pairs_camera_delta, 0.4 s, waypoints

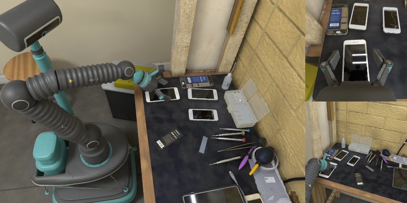R 69 -48 1018, 76 33 55, 12 77 -62, 90. Camera 790, 0 -63 -78

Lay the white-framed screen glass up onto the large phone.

position x=-1 y=+8 z=+14 rotation rx=-0.1 ry=-0.1 rz=+0.1
